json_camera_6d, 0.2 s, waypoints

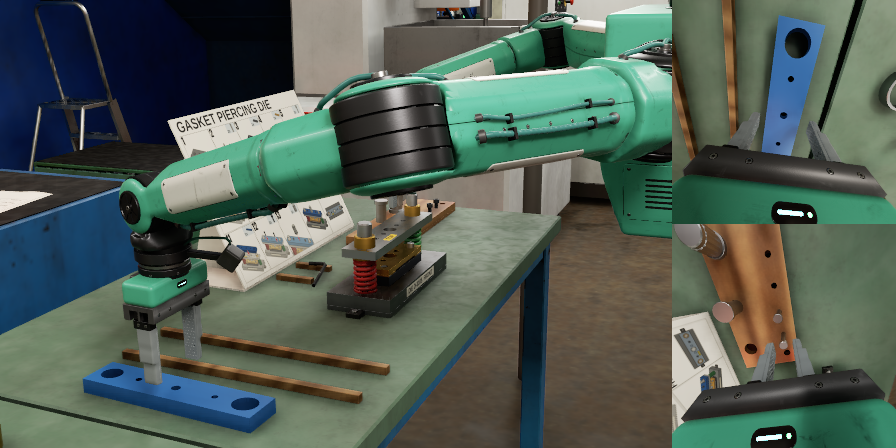R 131 -44 1784, 3 96 26, 90 9 -42, 26. L -204 172 1124, 4 96 27, -47 26 -84, 70. Base. Camera 513, -3 -96 -26
{"right": {"position": [0.131, -0.044, 1.784], "rotation": [0.431, -0.249, 0.867, 0.902, 0.088, -0.423], "gripper": 0.026}, "left": {"position": [-0.204, 0.172, 1.124], "rotation": [0.882, 0.098, -0.461, -0.470, 0.258, -0.844], "gripper": 0.070}, "base": [0.000, 0.000, 0.000]}

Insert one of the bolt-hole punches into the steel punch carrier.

{"right": {"position": [0.130, -0.035, 1.787], "rotation": [0.431, -0.249, 0.868, 0.902, 0.089, -0.422], "gripper": 0.026}, "left": {"position": [-0.204, 0.172, 1.124], "rotation": [0.882, 0.098, -0.461, -0.470, 0.258, -0.844], "gripper": 0.070}, "base": [0.000, 0.000, 0.000]}
